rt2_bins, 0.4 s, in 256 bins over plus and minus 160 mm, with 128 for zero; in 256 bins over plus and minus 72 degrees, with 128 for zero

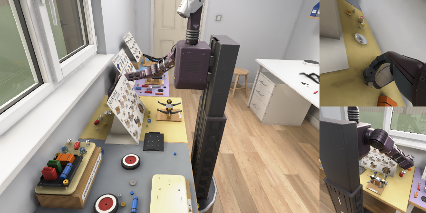R 555 -275 12, 1 0 -100, 75 66 0, 29, tips 13 19 104, 20 60 105, 5 60 105, -8 34 51, -17 33 46. Base. Camera 178 983 734, 2 -86 -50, -100 -4 3

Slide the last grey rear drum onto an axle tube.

0 128 128 137 128 128 128 210 128 128 128 128 128 128 128 128 128 128 128 126 128 128 126 128 128 128
